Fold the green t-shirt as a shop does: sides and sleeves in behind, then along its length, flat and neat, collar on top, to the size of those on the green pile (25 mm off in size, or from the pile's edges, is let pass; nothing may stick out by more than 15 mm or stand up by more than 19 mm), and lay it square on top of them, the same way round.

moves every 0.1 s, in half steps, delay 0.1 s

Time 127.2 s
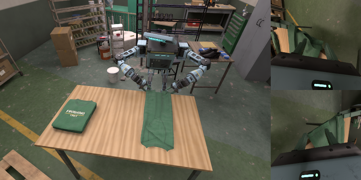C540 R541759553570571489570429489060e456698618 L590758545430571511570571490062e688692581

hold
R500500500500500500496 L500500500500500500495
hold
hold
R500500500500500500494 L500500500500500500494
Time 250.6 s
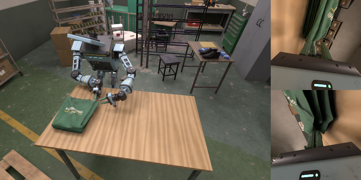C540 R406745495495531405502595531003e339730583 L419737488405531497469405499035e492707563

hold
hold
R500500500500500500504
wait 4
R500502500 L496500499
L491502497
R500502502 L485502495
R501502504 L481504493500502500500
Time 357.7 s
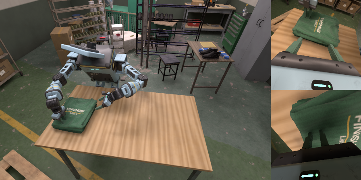C540 R354744437504600500514500599024e332693512 L425710454418557504505500600089e517694511

R500484500
R500474500
R500466500
R502462500
R502466500
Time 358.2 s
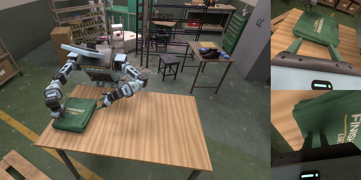C540 R354739437504600500514500599024e332691512 L425710454418557504505500600089e517694511

R500482500
hold
R500500500
hold
R498498500500500500505
R489496508
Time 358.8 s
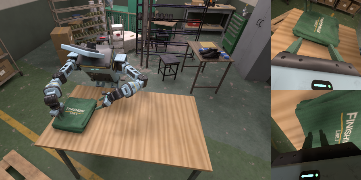C540 R354734437504600500514500599024e333688512 L425710454418557504505500600089e517694511

R481494518500500502512e445498510
R468496526e428498515
R461496533500500500508
R458500536
R460504536500498498505
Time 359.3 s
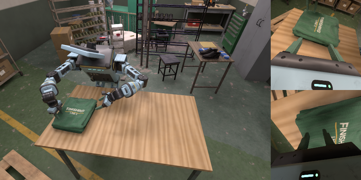C540 R346733444503600499514501599045e318688515 L425710454418557504505500600089e517694511

R467508530
R476508523
R490514510
R496522503
R498526500
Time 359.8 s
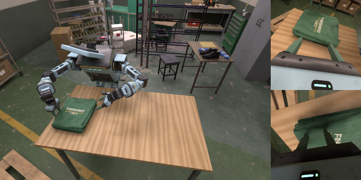C540 R340736449504600499513501599050e305691520 L425710454418557504505500600089e517694511

R498526500
R496524501
R496522501
R496516501
R498512500
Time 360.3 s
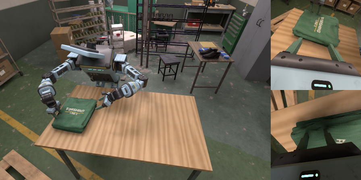C540 R339743450504600499513500599050e304695520 L425710454418557504505500600089e517694511

hold
hold
R500496500
R500486500
R500474498
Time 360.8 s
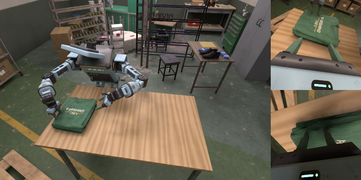C540 R339743450504600499513500599050e304695521 L425710454418557504505500600089e517694511

R500468498
R500464500
R500468500
R500480500
hold
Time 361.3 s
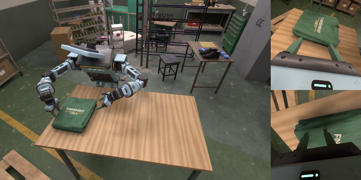C540 R339734450504600499513501599050e305692520 L425710454418557504505500600089e517694511

R500500500
hold
R500500502500502502503
R502500510e494494503
R502498520502500500504e483494509
R502496536
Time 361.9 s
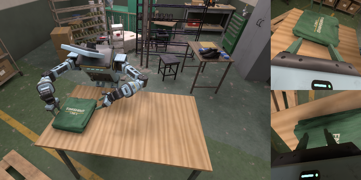C540 R339734451503600499514500599057e304691521 L425710454418557504505500600089e517694511

R505498550502500500507
R506494556
R505496560500500500506
R505496562
R505500564502500500507
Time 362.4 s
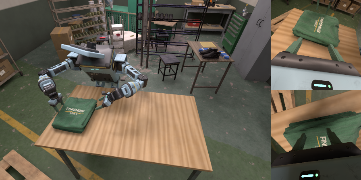C540 R340733465503600499514500599070e294692527 L425710454418557504505500600089e517694511

R505504564e465500529
R507504562502500500505
R506504558
R505508552500500500503
R503506540500500500500
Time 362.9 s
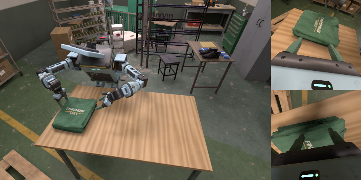C540 R341734482503600500514500599085e284693534 L425710454418557504505500600089e517694511

R503504526
R502512512
R501520504
R498524500
R498524500
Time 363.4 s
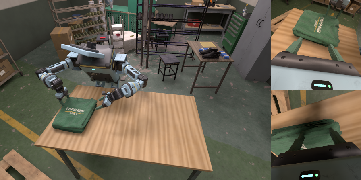C540 R342738487503600500514500599085e282695537 L425710454418557504505500600089e517694511

R498524500
R498524500
R498518500
R498510500
R500506500
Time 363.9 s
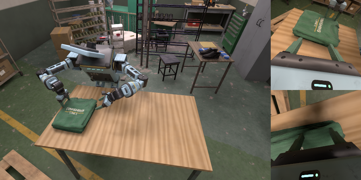C540 R341743487503600500514500599085e281698538 L425710454418557504505500600089e517694511

hold
R500496500
R500486500
R500474500
R500466498e503478495
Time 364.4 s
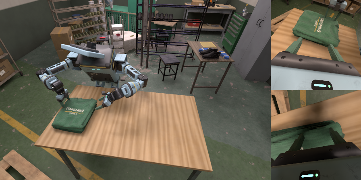C540 R341742487503600500514500599085e281697538 L425710454418557504505500600089e517694511

R500464498e503476495
R500468500
R500480500
hold
R500500500
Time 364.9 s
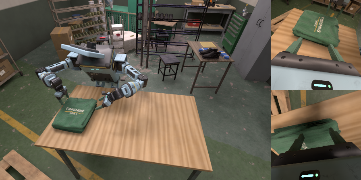C540 R341734487503600500514500599085e281693537 L425710454418557504505500600089e517694511

hold
R502500500500500500494
R508498497
R515496491500500498494
R522494486
R529496483500500500494
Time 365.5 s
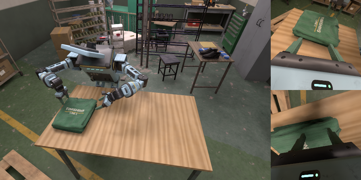C540 R343734486504600500514500599074e282693536 L425710454418557504505500600089e517694511

R531500480
R529506481500500500494
R524510486
R518510489500500500494
R511516494
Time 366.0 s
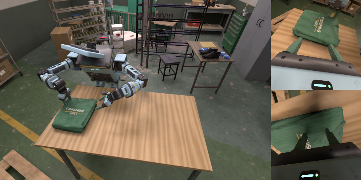C540 R351735481503600500514500599056e289693530 L425710454418557504505500600089e517694511

R504522499500500500494
R500524500
R498524500500500500494
R498524500
R498522500500500500494
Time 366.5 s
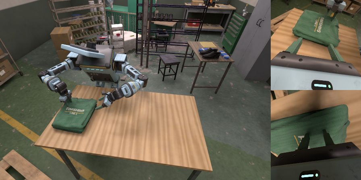C540 R352741481503600500514499599044e290696530 L425710454418557504505500600089e517694511

R498518500
R498512500500500500497
R498506500
Re496496503
R500496500
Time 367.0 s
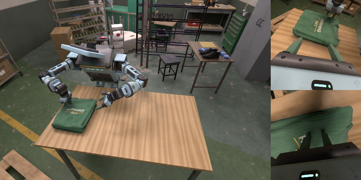C540 R351744481503600500514500599035e290698530 L425710454418557504505500600089e517694511

R500486500
R500476500
R500466500
R500464500
R500468500
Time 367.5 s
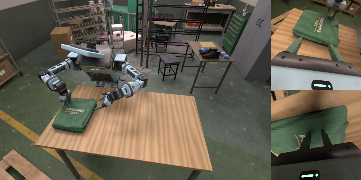C540 R351738481503600500514500599035e290695530 L425710454418557504505500600089e517694511

R500482500
hold
R500498500
hold
R502500502500498500496
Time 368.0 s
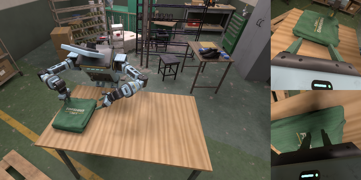C540 R351734481503600500514499599035e290693530 L425710454418557504505500600089e517694511

R506498513
R511494527498500500494
R517494540498500500493e489492508
R523494549500500500494
R526500552500500500494
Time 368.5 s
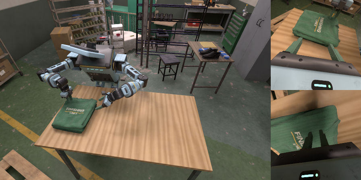C540 R354734486503600499513501599024e289693530 L425710454418557504505500600089e517694511

R525506550500500500494
R520508543502500500496
R516508532
R509514517
R503522504
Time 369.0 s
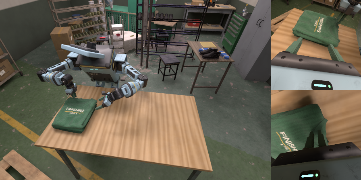C540 R360735499503600499514500599014e288693531 L425710454418557504505500600089e517694511

R498526500
R498526502
R501524504
R501520504
R498516502
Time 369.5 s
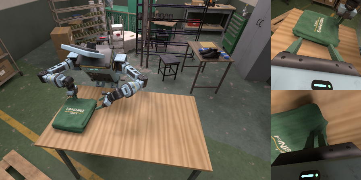C540 R360741499503600499513500599014e288697532 L425710454418557504505500600089e517694511

R498510502
R500506502
R500502500
R500494500
R500484500
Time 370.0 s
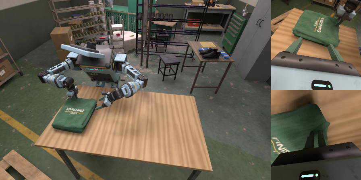C540 R360744500503600499513500599014e287698532 L425710454418557504505500600089e517694511

R500476500e498480500
R500468500
R500466500
R500468500
R500482500
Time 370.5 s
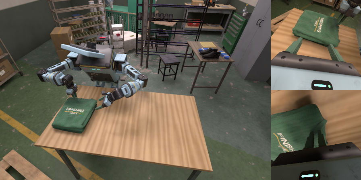C540 R360736500503600499514500599014e288694532 L425710454418557504505500600089e517694511

R500494500
hold
hold
R509500494500500500504
R518498489500500498513
R531496482
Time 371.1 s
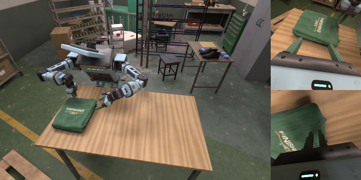C540 R361734499503600499514500599025e288693531 L425710454418557504505500600089e517694511

R542496474500500500513
R551496468
R557496465500500500512
R561498465
R560500463500500500512
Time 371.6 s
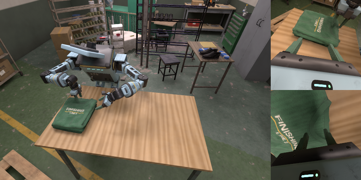C540 R374733491504600500514500599052e300692523 L425710454418557504505500600089e517694511

R560502463e560490473
R560502463498500500512
R560502463
R559504465500500498509
R553506468
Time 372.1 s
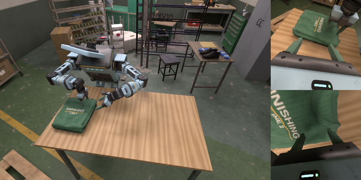C540 R389733482503600499514500599076e318691515 L425710454418557504505500600089e517694511

R546506473500500500504
R533504480
R522504486
R511512492
R502522498
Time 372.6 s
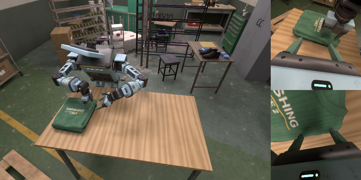C540 R401735475503600500514500599090e331691513 L425710454418557504505500600089e517694511

R500526500
R498524500
R498524500
R496522501
R496518501e494502501
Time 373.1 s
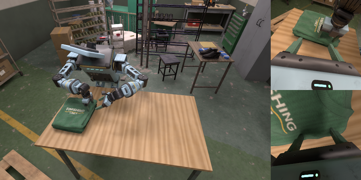C540 R401742475504600500514500599090e331695513 L425710454418557504505500600089e517694511

R498514500
hold
hold
R500496500
R500486500
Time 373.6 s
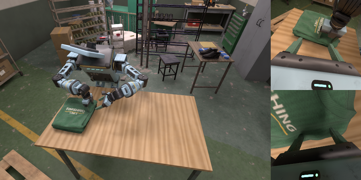C540 R400744475504600500514500599090e330695513 L425710454418557504505500600089e517694511

R500474500
R500466500
R500462500
R500466500
R500480500
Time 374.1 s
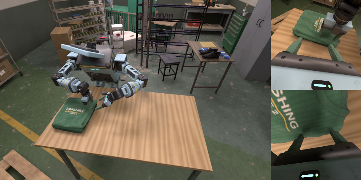C540 R400736475504600500514500599090e330692513 L425710454418557504505500600089e517694511

hold
hold
R494494501
R484484503500498498500
R474474503497496496500
R464468502497494496503
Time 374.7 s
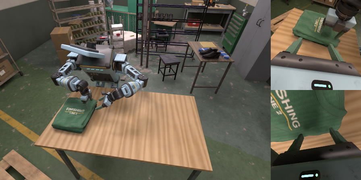C540 R399732476504600500513500599090e329690513 L425710454418557504505500600089e517694511

R452466505499492494500
R440468507499488492503e434490518
R430472506497486492500e427492523
R426474507496486491500e426496528
R424480507496486489500
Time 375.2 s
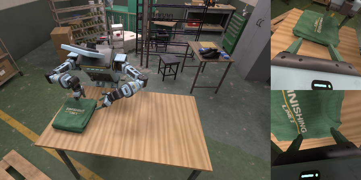C540 R384724477510599498504502600095e313687517 L425710454418557504505500600089e517694511

R424486507496486489504
R422492508494484487500
R424496506491482485500
R424498506491480483500
R428500505489478482500
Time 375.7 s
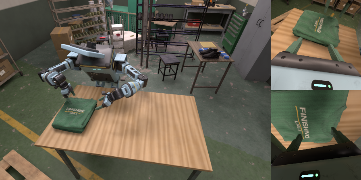C540 R365720479522598495491507599099e292691528 L425710454418557504505500600089e517694511

R432500504487478482500
R436500503487478482503
R440500503485480482500e451514555
R441500502483480483503
R443500502481480483500
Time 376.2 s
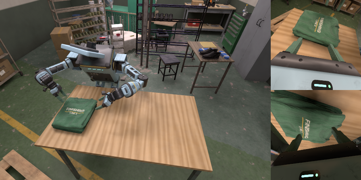C540 R345720480541591490472523593102e276697543 L425710454418557504505500600089e517694511

R445500502481482483500
R447500501481484483500
R449500501479484483500
R452500503477484486500
R454502502477486486503
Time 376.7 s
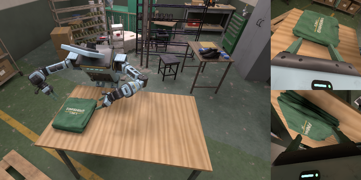C540 R330720480558580482462545581103e268702557 L425710454418557504505500600089e517694511

R453504500477486484500
R453508500477486484500
R456512502475488484500e487508541
R458514501475490484500
R460518501473490487500
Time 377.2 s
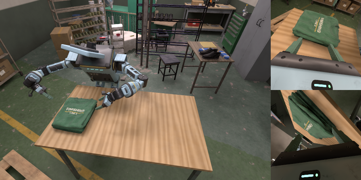C540 R317722481572565475461568563106e263706569 L425710454418557504505500600089e517694511

R462522501473490487500
R462524501473492487500
R462526501473494487500
R464528500471494487500
R467530498471496487500
